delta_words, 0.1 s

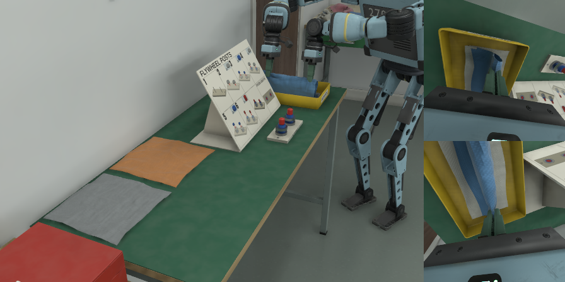R 216 631 1831, -12 97 -21, -46 -25 -85, 2. L 376 633 1741, -13 97 -22, -46 -26 -85, 2. Base. Camera 721, -2 46 89, 100 4 0

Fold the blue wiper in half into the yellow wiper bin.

R right 7 up 14 away 12 tipaway 2 tipright 1 open 1 L right 6 up 14 away 13 tipaway 2 tipright 1 open 1 B500500500
